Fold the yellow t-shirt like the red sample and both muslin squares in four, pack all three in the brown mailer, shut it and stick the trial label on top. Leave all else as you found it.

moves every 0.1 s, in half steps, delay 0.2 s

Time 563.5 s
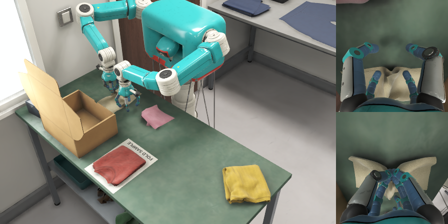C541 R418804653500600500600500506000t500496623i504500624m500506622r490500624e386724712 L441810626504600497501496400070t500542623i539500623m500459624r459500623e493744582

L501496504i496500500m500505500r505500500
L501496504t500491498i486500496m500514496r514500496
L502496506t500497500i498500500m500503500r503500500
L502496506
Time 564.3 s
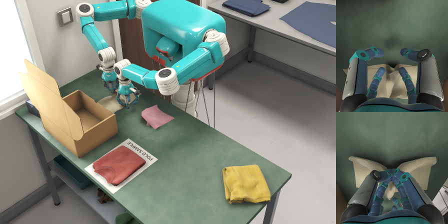C541 R418804653500600500600500506000t500496623i504500624m500506622r490500624e386724712 L441809628504600497501497400047t500531623i529500623m500470623r470500623e493743583

hold
L501496504
L502496506
L501496504
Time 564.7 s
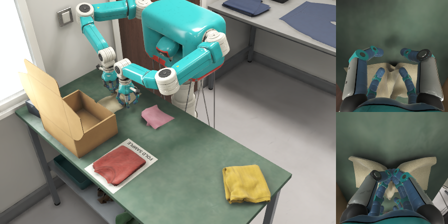C541 R418804653500600500600500506000t500496623i504500624m500506622r490500624e386724712 L441808629503600497501497400048t500531623i530500623m500469623r470500623e493743583

hold
hold
L501498502
L502504503
L501512504
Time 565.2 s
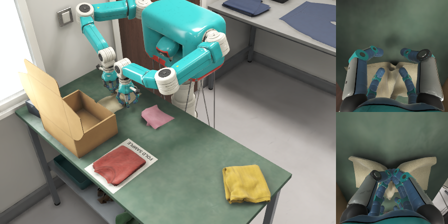C541 R418804653500600500600500506000t500496623i504500624m500506622r490500624e386724712 L441808630503600497501497400048t500531623i531500623m500469623r470500623e492743584

L501518504
L499520506
L499518506
L501514504
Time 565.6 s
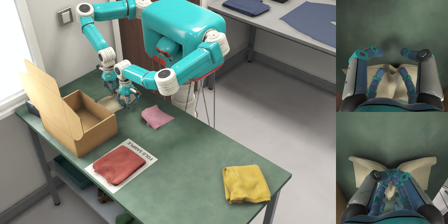C541 R418804653500600500600500506000t500496623i504500624m500506622r490500624e386724712 L441812630504600497501497400048t500531623i531500623m500469623r470500623e492745584

L501510502
L503506500r499500500
hold
hold
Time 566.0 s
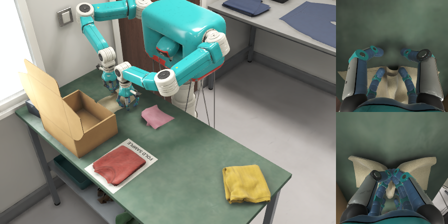C541 R418804653500600500600500506000t500496623i504500624m500506622r490500624e386724712 L441814631503600497501497400047t500531623i531500623m500470623r471500623e492747585

L503504500r498500501
Lm500499501
hold
L503502500r497500501
hold
Lm500499501
Lr497500501
hold
Lr496500501
Lm500499501
Lt500495500i496500500m500503501r502500501
L501504502i495500500m500504500r504500500
L501504504t500494499m500505500
L501504504t500494500i495500500m500505500r505500500
L500502503t500495500i495500500m500504500
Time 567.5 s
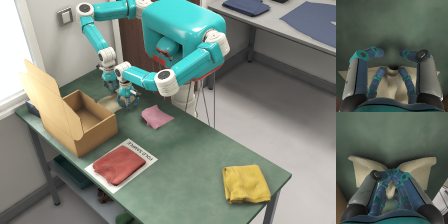C541 R418804653500600500600500506000t500496623i504500624m500506622r490500624e386724712 L441814631503600497501497400042t500527623i528500623m500471623r471500623e492747585

L498502504t500495500i495500500m500504500r504500500
L498502504500500500500t500495500i495500500m500504501r504500501
L500502503t500495500i495500500m500503501r503500501
L500502503t500495500i495500500m500503501r503500501
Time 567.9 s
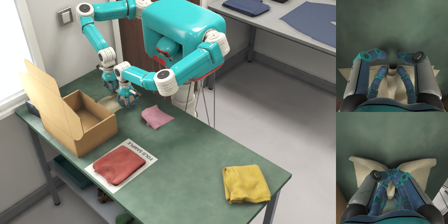C541 R418804653500600500600500506000t500496623i504500624m500506622r490500624e386724712 L440814632503600497501497400031t500521623i523500623m500477622r476500622e491747586

L499502506t500495500i495500500m500504500r504500500
Lt500495500i495500500m500504500r504500500
L500502503t500495500i495500500m500504501r504500501
L498502504t500495500i495500500m500504501r503500501
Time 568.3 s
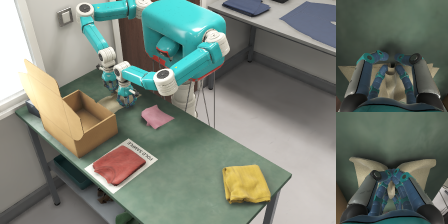C541 R418804653500600500600500506000t500496623i504500624m500506622r490500624e386724712 L439814632502600498501498400020t500515623i518500623m500482623r481500623e491747587

L498502504500500500500t500495500i495500500m500504501r504500501
L498502504t500495500i495500500m500504500r504500500
L499502506t500495500i494500500m500505500r504500500
Lt500495500i494500500r504500501
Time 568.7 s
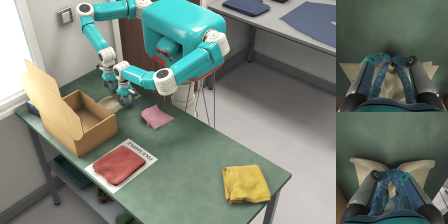C541 R418804653500600500600500506000t500496623i504500624m500506622r490500624e386724712 L438814633502600498501498400009t500509623i512500623m500487623r485500623e490747588

Lt500494499i494500499m500504500r504500500
L501504502t500493499i492500500m500506500r505500500
L501504502i495500499r507500499
Lt500484490i478500486m500520488r520500488
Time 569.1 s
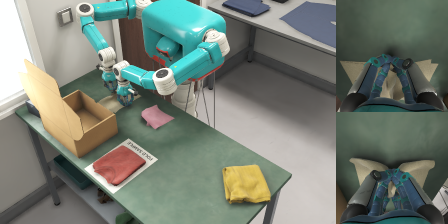C541 R418804653500600500600500506000t500496623i504500624m500506622r490500624e386724712 L438814634502600498501497400003t500506625i509500625m500489624r488500624e490747588

L501504502t500472478i462500467m500536470r536500471
Lt500465467i455500449m500543453r542500455
Lt500467469i457500452m500543455r540500457
Lt500468470r539500458
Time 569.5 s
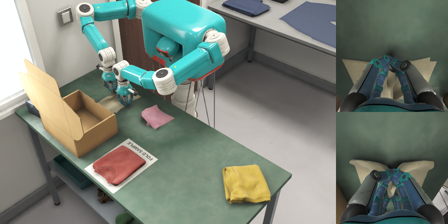C541 R418804653500600500600500506000t500496623i504500624m500506622r490500624e386724712 L438814634502600498501498400000t500502624i506500624m500490624r492500623e490747588

Lr539500459
Lm500538459
hold
hold
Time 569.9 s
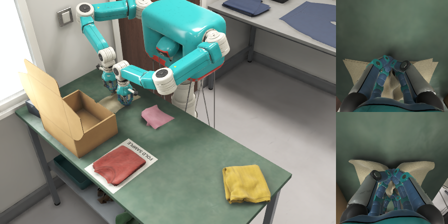C541 R418804653500600500600500506000t500496623i504500624m500506622r490500624e386724712 L438814634502600497501497400000t500500622i506500624m500494622r493500622e490747589

Lm500539458
Lt500469471
hold
hold
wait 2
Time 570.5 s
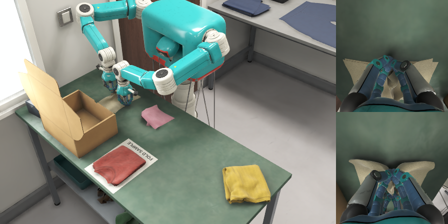C541 R418804653500600500600500506000t500496623i504500624m500506622r490500624e386724712 L438814634502600498501498400000t500501623i506500624m500494622r494500622e490747588

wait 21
L503496500
L503492500501500502500
L503486500
L501480502
L500478500501500502500
L502478499
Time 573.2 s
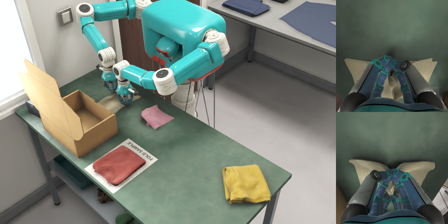C541 R418804653500600500600500506000t500496623i504500624m500506622r490500624e386724712 L438813634502600498501498400000t500501623i506500624m500494622r494500622e490747588

L503478500501500502500
L501476502
L501478502501500502500
L503482500
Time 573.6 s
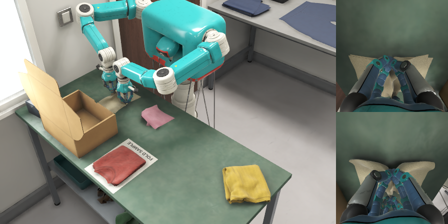C541 R418804653500600500600500506000t500496623i504500624m500506622r490500624e386724712 L438809634501600499501499400000t500501623i506500624m500494622r494500622e490744586

L503484500503500500500t500473474i460500457m500536463r536500464
L500486500t500478480i464500467m500531472r531500473
L500492500t500483485i470500475m500525479r525500480
Lt500487489i476500482m500519486r519500486
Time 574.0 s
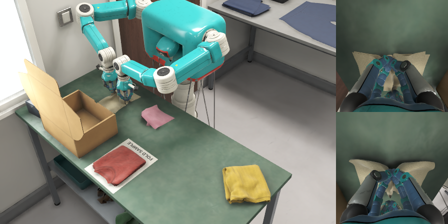C541 R418804653500600500600500506000t500496623i504500624m500506622r490500624e386724712 L438805634500600500501500400000t500501623i506500624m500494622r494500622e491743585

Lt500493495i486500491m500509494r509500494
Lt500499498i494500497m500501499r502500499
Lt500499498i495500497m500501499r501500499
L503496500t500506500i502500499m500494501r495500501
L505496497t500520501i517500500m500482502r483500501
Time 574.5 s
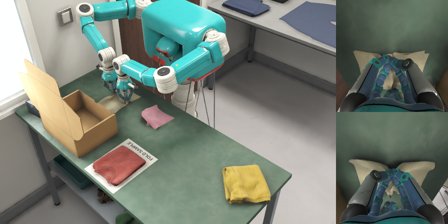C541 R418804653500600500600500506000t500496623i504500624m500506622r490500624e386724712 L438804634500600501501501400000t500503622i508500625m500493622r491500623e491742585

L507496495t500528501i526500500m500474502r475500501
L507498495497500500500t500524500i524500499m500477500
L508496494i515500499m500486499r487500500
L508496494i506500499m500494499
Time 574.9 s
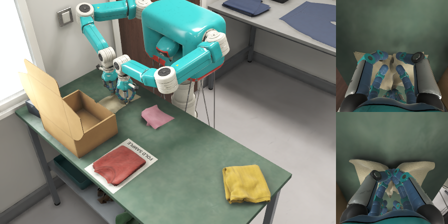C541 R418804653500600500600500506000t500496623i504500624m500506622r490500624e386724712 L439804633500600500501500400035t500524623i524500625m500476624r475500624e492742584

L510496493499500498500t500501500r499500499
L510496493m500501500
L510496493499500498500i499500499m500501500
L511496492499500498500r501500500
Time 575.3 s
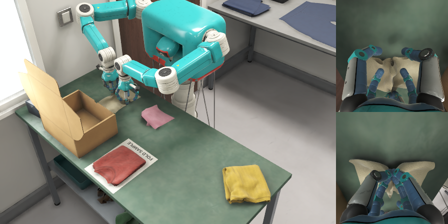C541 R418804653500600500600500506000t500496623i504500624m500506622r490500624e386724712 L441804631501600499501499400053t500533622i534500624m500466623r467500624e492742583

L511496492497500500500
L510496493497500500500
L508496494t500499501i499500500m500501500r501500500
L507496495499500498500
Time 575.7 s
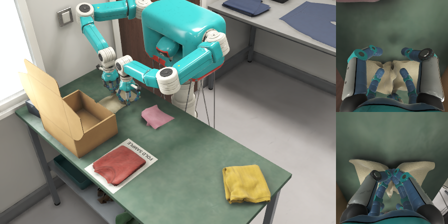C541 R418804653500600500600500506000t500496623i504500624m500506622r490500624e386724712 L443804629502600498501498400052t500532622i533500623m500467623r467500623e494741582

L507498495
L505498497
hold
hold
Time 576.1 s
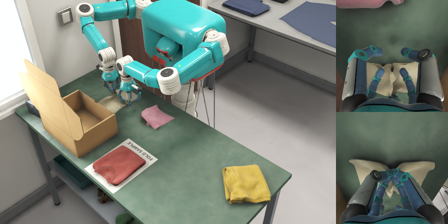C541 R418804653500600500600500506000t500496623i504500624m500506622r490500624e386724712 L444803628503600497501497400050t500532623i532500623m500468623r468500623e494741581

hold
L501496502500512500500t500495500i495500500m500505500r505500500
R501498502499500498500 L501494502500524500500
L501494502500530500500m500505500r505500500
L501496502500530500500t500492498i490500497m500510497r511500497
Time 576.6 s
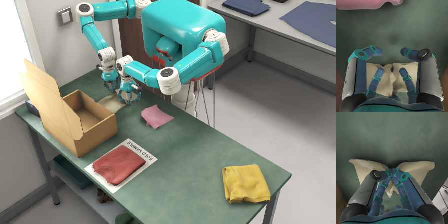C541 R418804653500600500600500506000t500496623i504500624m500506622r490500624e386724712 L444803628503600497498497400048t500531623i531500623m500469623r469500623e495741580

R501496502499500498500 L501498502502530499500t500499500i499500500m500502500r502500500
L501496502502532499500
R501498502497500500500 L501496502500532500500
L501496502500532500500
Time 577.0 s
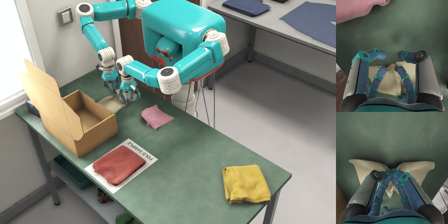C541 R418804653502600500600498507000t500496623i504500624m500506622r490500624e386724713 L444803628502600497475498403033t500523622i523500622m500477622r477500622e495740580

L501496502500532500500m500499500
R501498502499500498500 L501496502500532500500
L501498502502532499500
L500498503502532499500
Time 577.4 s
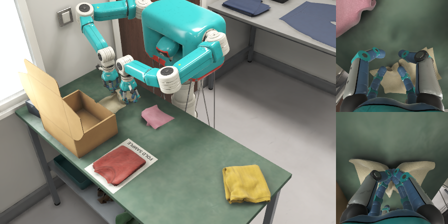C541 R418804653502600498600498507000t500496623i504500624m500506622r490500624e386724714 L444803628502600497452499412038t500526623i526500623m500475623r474500623e495739580

R501498502497500500500 L500498503500534500500
L500496503500534500500
R501498502499500498500 L500496503502534499500
L500498503502534499500
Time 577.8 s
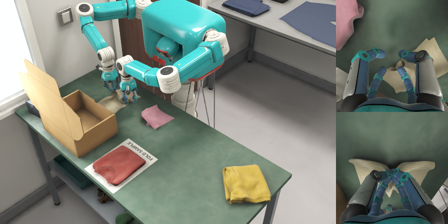C541 R418804653503600497600497507000t500496623i504500624m500506622r490500624e385724715 L444803628502600498432500427038t500526623i526500623m500474623r474500623e494739580

R500498500499500498500 L501498504500532500500
L501498504500532500500
L499498506500532500500
L496500505500530500500
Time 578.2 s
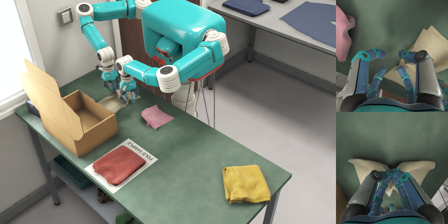C541 R418804653504600497600496507000t500496623i504500624m500506622r490500624e385725715 L443803628502600498416501446038t500526623i526500623m500474623r474500623e494738581

R501498502 L496502508500528500500
R501500502497500500500 L494504509502530499500
L494504509500530500500
L494504509499528498500
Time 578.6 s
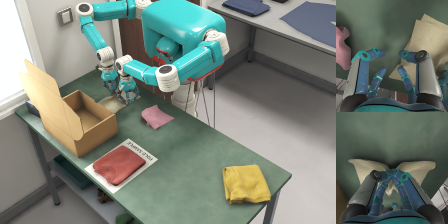C541 R418804653504600496600496507000t500496623i504500624m500506622r490500624e385725715 L442803630502600498405501467038t500526623i526500623m500474623r474500623e493738582

L492504510499528498500
R503498500499500498500 L492506510500526500500
L494506509500518500500
L496506508500510500500
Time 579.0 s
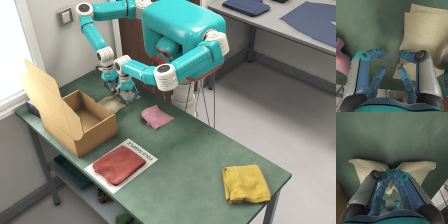C541 R418805653505600495600496507000t500496623i504500624m500506622r490500624e385725716 L441805631503600498401502489038t500526623i526500623m500474623r474500623e491738584

L495508506
L495510506
L496510508
L496508508
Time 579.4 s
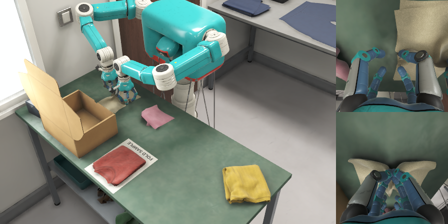C541 R418805653505600495600495507000t500496623i504500624m500506622r490500624e385725716 L439807633502600498400502499038t500526623i526500623m500474623r474500623e490739586

L498504504
hold
hold
hold
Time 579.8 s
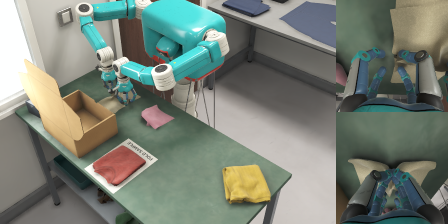C541 R418805653505600495600495507000t500496623i504500624m500506622r490500624e385725716 L438809634502600498400502498038t500526623i526500623m500474623r474500623e489741588

L501502502
L501508502
L501514502
L501516502501500502500
L501514502
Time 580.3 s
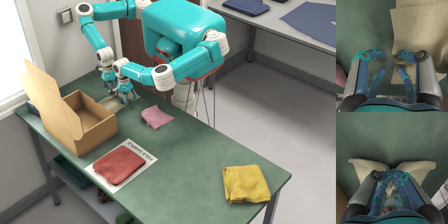C541 R418805653505600495600495507000t500496623i504500624m500506622r490500624e385725716 L438811634502600498400502498038t500526623i526500623m500474623r474500623e489742588

L501508502
L501504502
L501504502
hold
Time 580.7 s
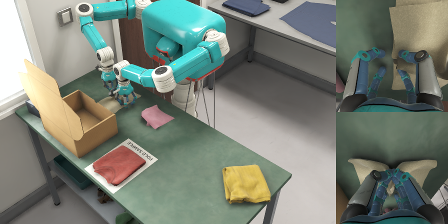C541 R418805653505600495600495507000t500496623i504500624m500506622r490500624e385725716 L438814634502600498400502498038t500526623i526500623m500474623r474500623e489744588

hold
Lt500501500r498500501
hold
hold
Lt500501500
Lr497500501
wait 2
Lt500496500i496500500m500504500r503500501
L500504503
L500502503i495500500m500504500r504500500
L498502501t500496500i495500500m500505500r504500500
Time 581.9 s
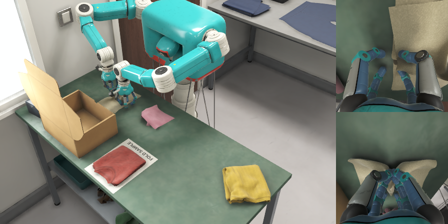C541 R418805653505600495600495507000t500496623i504500624m500506622r490500624e385725716 L438814634501600499400501498035t500524623i525500623m500475623r476500623e489744588

L498502501500500500500t500496500i495500500m500505500r504500500
L500502503i495500500r503500501
L500502503t500496501i495500500m500505500r503500501
L498502504t500496501i495500500m500505500r503500501
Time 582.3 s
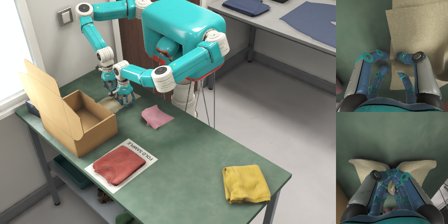C541 R418805653505600495600495507000t500496623i504500624m500506622r490500624e385725716 L437814635501600499400501498026t500520623i520500623m500481623r481500622e489744589

Lt500496500i495500500m500505500r504500500
L498504504t500495500i495500500m500505500r504500500
Lt500494500i495500500m500505500r505500500
L501502504502502499500t500498500i495500500m500505500
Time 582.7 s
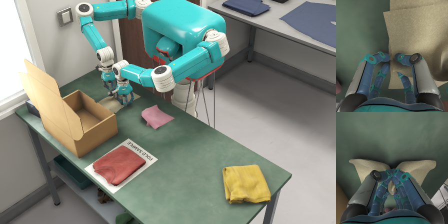C541 R418805653505600495600495507000t500496623i504500624m500506622r490500624e385725716 L437814635501600499400501498017t500516623i514500623m500486623r484500623e488744589

L499502506t500500499i495500500m500506500r505500500
L499504506i494500500m500507499r506500500
Li494500500m500508499r501500500
L501502502i494500500m500509499
